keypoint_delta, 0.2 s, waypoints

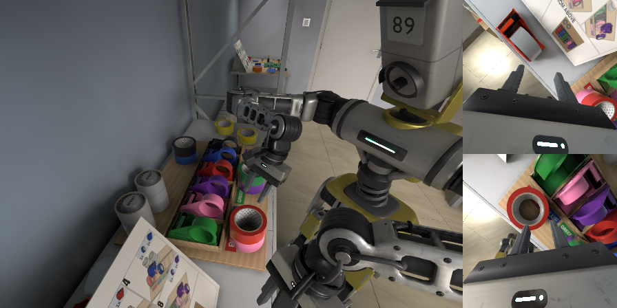R 69 439 410, -29 95 -10, -72 -15 67, 40. L 79 438 117, -33 93 -17, -44 0 90, 61. Base. Camera 605, 0 59 80, 100 -1 0

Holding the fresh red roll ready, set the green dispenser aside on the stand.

R508509467496493480506504491 L500498500499500499499500499 B500500500
